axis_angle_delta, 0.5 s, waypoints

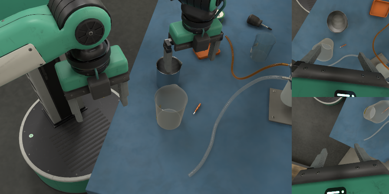R 520 -54 264, 6 -2 -100, 24 97 -1, 80. L 481 224 174, 0 0 -100, 32 95 0, 110. Camera 828 -177 744, -46 35 -81, 61 80 -1

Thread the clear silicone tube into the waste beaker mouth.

right position: 5.5 11.3 -6.3; rotation: -0.09 -0.24 -0.97 22.1; gripper: 6.1
left position: -4.5 12.9 2.7; rotation: -0.01 0.07 1.00 2.6
